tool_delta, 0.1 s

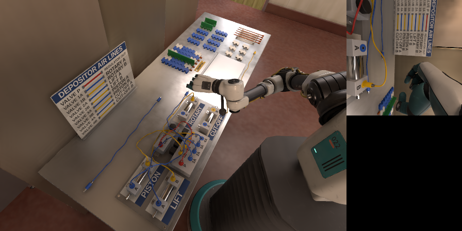R 161 671 667, -7 64 76, -100 -8 -2, 12, tips 17 28 106, 18 66 108, 7 44 74, -10 40 66, -22 39 60. Base. Camera 1688, 6 81 58, 100 -7 0

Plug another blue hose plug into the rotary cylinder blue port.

R492511511502501502499t500500500i499500500m500500500l500500500 B500500500
